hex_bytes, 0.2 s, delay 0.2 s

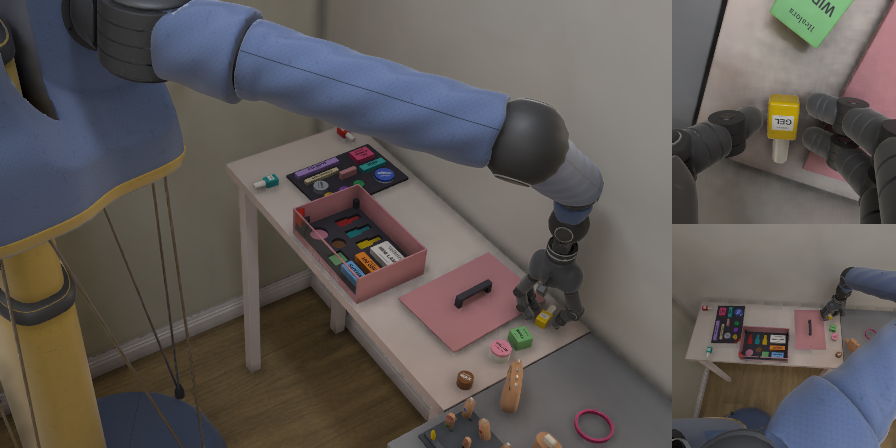R 498 1296 1229, 4 100 4, -80 0 61, 33, tips 0 -28 177, 15 27 178, -15 27 178. Camera 1325, 3 65 76, 100 -4 0

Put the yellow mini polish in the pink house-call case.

7FE8028008008007FFD348008367FC8007C17FF8007C17FF
